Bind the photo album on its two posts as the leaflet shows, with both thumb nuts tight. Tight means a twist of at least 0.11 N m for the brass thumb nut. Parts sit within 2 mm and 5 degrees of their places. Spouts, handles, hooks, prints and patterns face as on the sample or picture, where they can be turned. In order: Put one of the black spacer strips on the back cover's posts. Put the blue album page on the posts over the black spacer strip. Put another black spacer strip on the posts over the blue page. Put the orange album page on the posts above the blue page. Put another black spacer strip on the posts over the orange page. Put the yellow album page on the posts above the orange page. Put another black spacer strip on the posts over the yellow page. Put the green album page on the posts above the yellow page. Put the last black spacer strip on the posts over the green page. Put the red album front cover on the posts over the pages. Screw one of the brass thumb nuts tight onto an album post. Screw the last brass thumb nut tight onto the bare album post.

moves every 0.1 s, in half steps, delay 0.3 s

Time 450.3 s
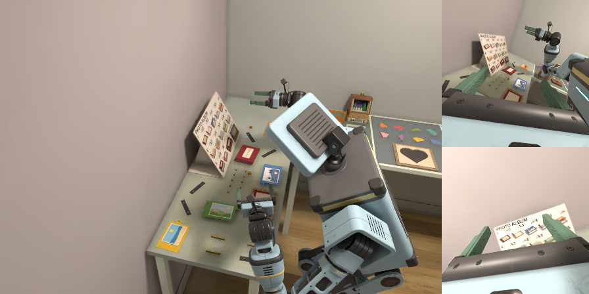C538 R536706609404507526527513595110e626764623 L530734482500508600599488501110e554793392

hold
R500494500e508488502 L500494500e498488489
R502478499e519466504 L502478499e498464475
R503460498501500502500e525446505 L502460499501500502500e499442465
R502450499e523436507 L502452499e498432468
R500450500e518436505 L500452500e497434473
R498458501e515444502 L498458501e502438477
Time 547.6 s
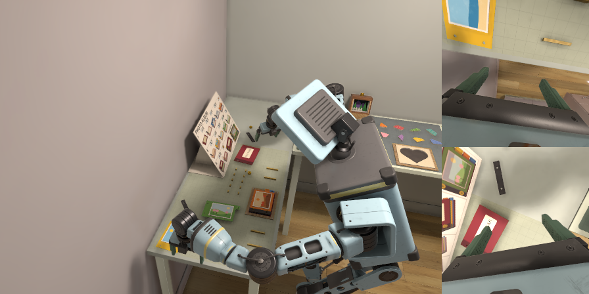C538 R560783631488593534594500534107e640713629 L465792446500600501595500467108e528740405

B522467500
B523467500
B522468500
B520471500
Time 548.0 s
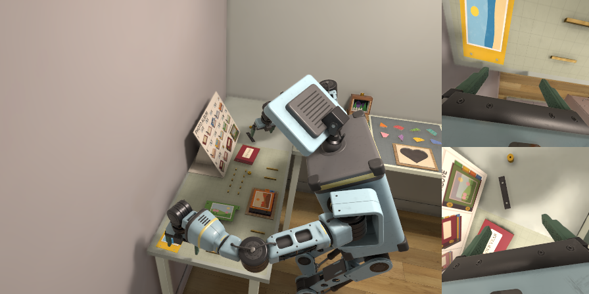C538 R553783644488593534594500533107e633713643 L458792459500600500595500467108e521740418

B516476500
B512482500
B508489500
B503496500
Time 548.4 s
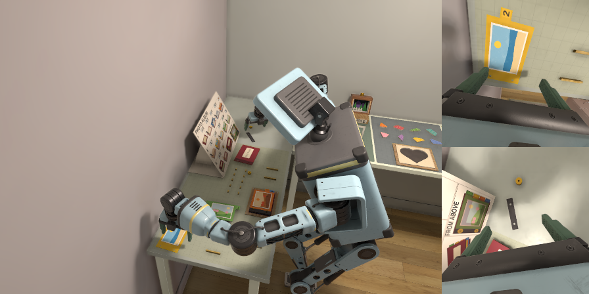C538 R546784659488593534594500533107e626713657 L451792474500600500595500467108e514740432

hold
hold
hold
hold
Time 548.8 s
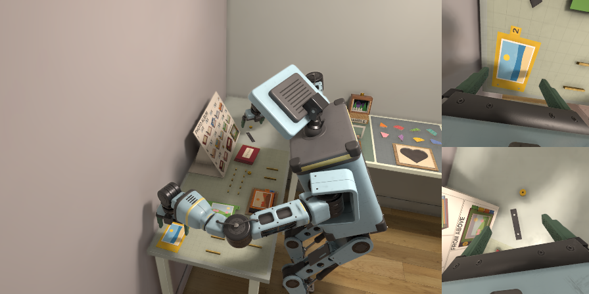C538 R544784664488593534594500533107e624713660 L448792479500600500595500467108e513740435

hold
hold
hold
hold
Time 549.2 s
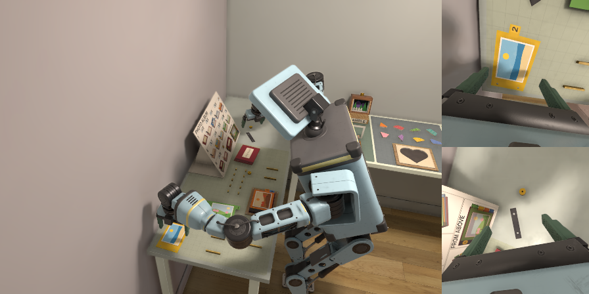C538 R544784663488593534594500533107e624713660 L449792478500600500595500467108e513740435

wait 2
L497512502
L495524503
L493538504
L490544506
L493540504
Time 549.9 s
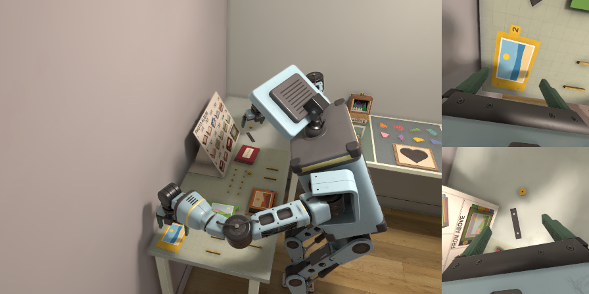C538 R544783663488593534594500533107e624713660 L448794479500600500595500467108e513741436

L498530501
L500522500
L498514501
L500506500
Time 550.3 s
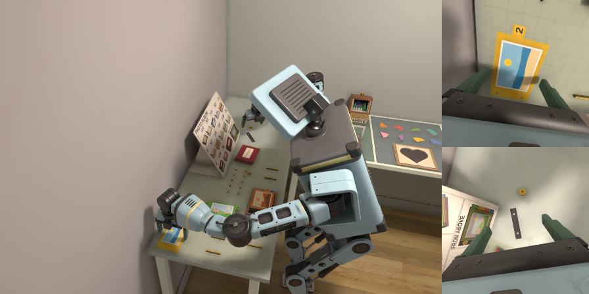C538 R544784664488593534594500533107e624713660 L447802479500600500595500467108e513744440

hold
L500506500500500500500
hold
hold
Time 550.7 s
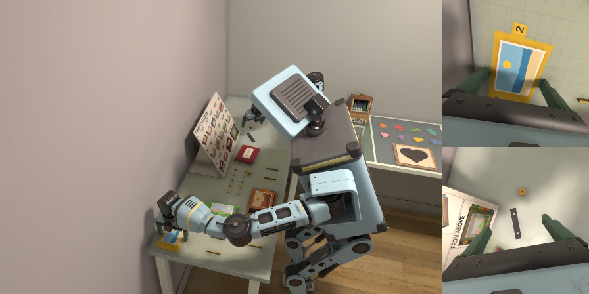C538 R544783663488593534594500533107e624713660 L447804479501600500594499467107e513744440

L500506500
L500508500500500500500
L500508500500500500489
hold
hold
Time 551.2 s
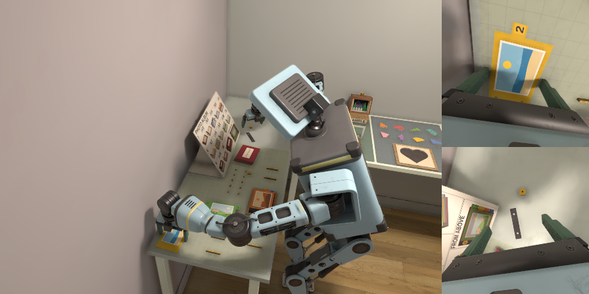C538 R544784663488593534594500533107e624713660 L447804479501600500594499467107e513744441

hold
L500506500
L500502500
L502496499500500500497
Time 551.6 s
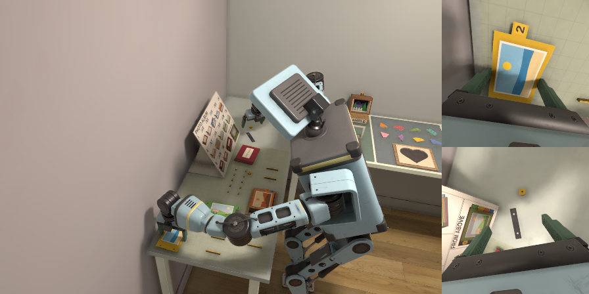C538 R544784663488593534594500533107e624713660 L447804480501600500594499467097e513744441

L501488497500500500496
L499486498
L498490501500500500503
hold
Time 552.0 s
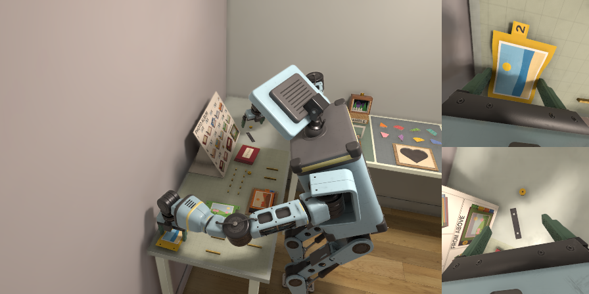C538 R544784663488593534594500533107e624713660 L447804479501600499594499467093e513744440

L500500500
hold
hold
hold
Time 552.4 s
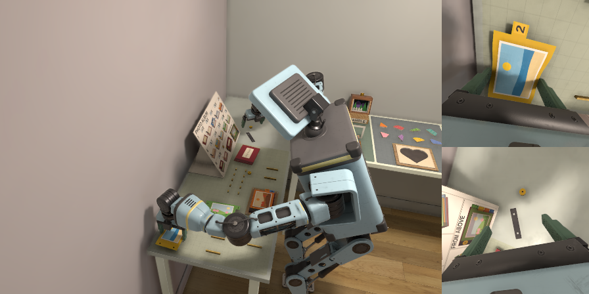C538 R544783663488593534594500533107e624713660 L447802479501600499594499467096e512743440

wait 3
L500492500
L503484501
L509468503
L523458509
L545456521
L569462530502498499500
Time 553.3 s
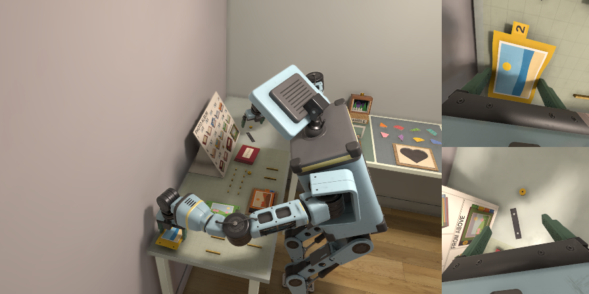C538 R544784663488593534594500533107e624713660 L447800479501600499594499467096e512742439

L588472537
L594484539499498498500
L598492542499498498500
L599494543
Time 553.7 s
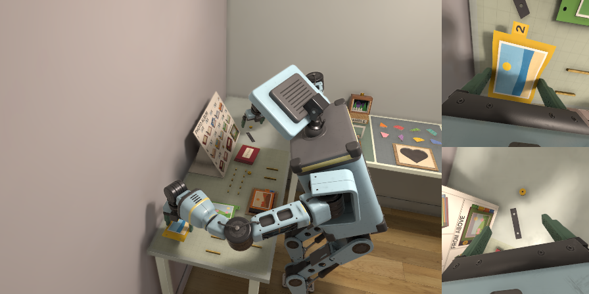C538 R544784663488593534594500533107e624713660 L459791484501600500595499468096e514742430

L599494543
L599494543502498499500e501502497
L600494545e498496504
L599494543501498497500e493490512
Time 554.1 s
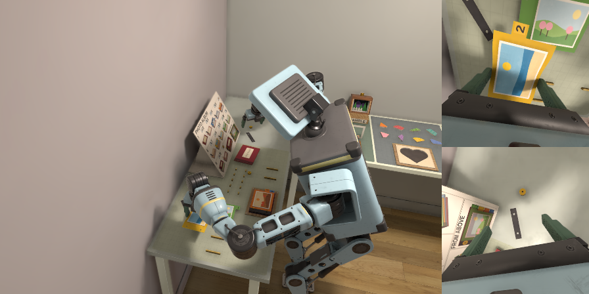C538 R544784663488593534594500533107e624713660 L477789492500600499595499469096e516744427

L600494545e490486518
L599494543499498498500e488492526
L598494542e487484535
L599494543501498497500e486488542
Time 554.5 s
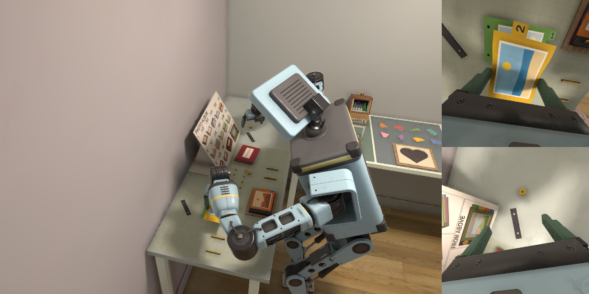C538 R544783663488593534594500533107e624713660 L501787503501600500595499470096e515743429

L599494543e487496551
L598498542e486488559
L594506539500498500500e488488567
L586516538
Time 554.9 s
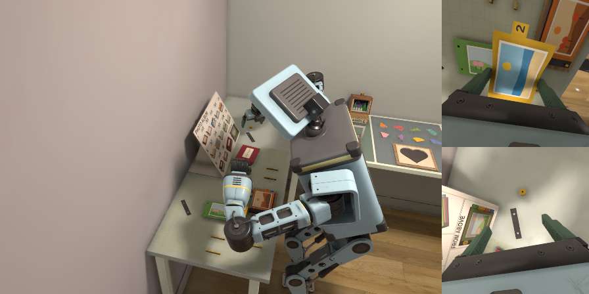C538 R544783663488593534594500533107e624713660 L523785512501600500596499472096e512741438

L567532531
L543542520
L521536508
L508526502
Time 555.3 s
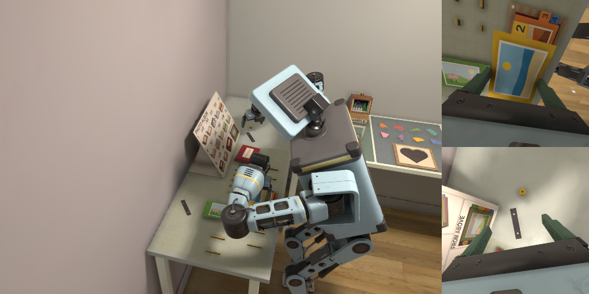C538 R544784663488593534594500533107e624713660 L542788521500600500596499472096e511742452

L500516500500498500500
L498510501
hold
hold
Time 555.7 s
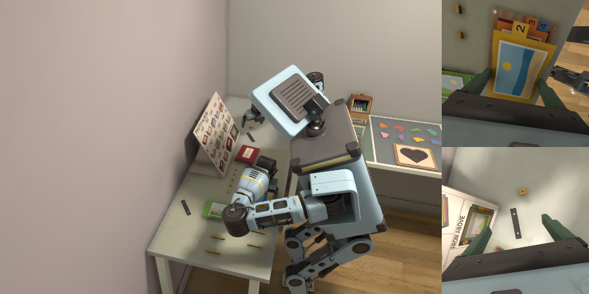C538 R544783663488593534594500533107e624713660 L547794522501600500596499472096e512746454

hold
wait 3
L502502511
L505504523
L504508521
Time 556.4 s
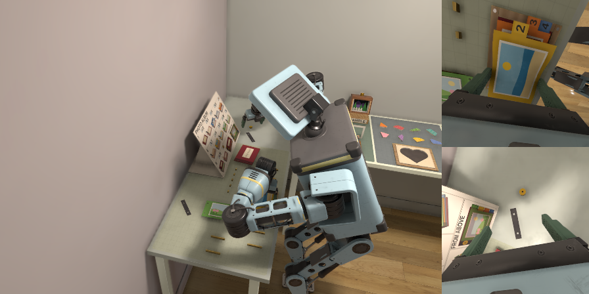C538 R544783663488593534594500533107e624713660 L546796522501600500596499473096e512747453

L501508513
L500506504503500501500
hold
hold
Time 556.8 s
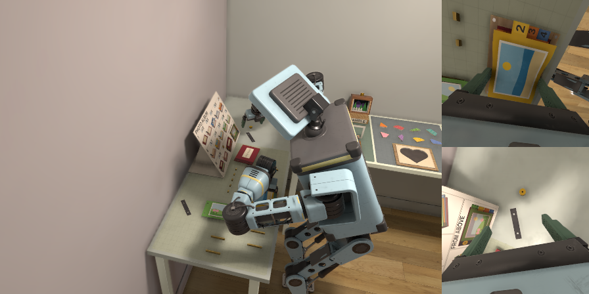C538 R544784664488593534594500533107e624713660 L547797526501600499596499473096e513747457

hold
L500504500
L500508500498502501500
L500508500
L498508501
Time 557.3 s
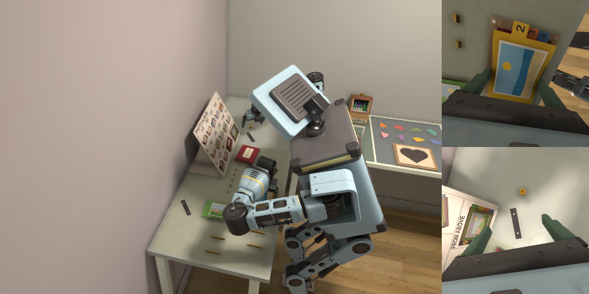C538 R544784663488593534594500533107e624713660 L547797526500600501596500473096e513748457

L498508501
L500508500
L502508499
L500508500
